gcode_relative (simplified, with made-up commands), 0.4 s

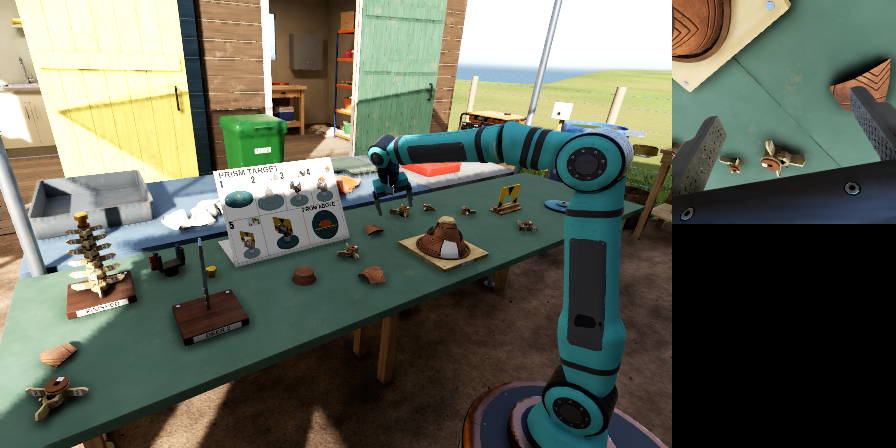R 730 -88 126, -2 -37 -93, 63 72 -30, 99. Base. Camera 52 922 599, 63 -66 -41, -71 -70 3

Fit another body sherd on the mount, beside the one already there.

G91 G1 X50.5 Y0.1 Z-27.5 A17.7 B3.5 C8.5 S98.6
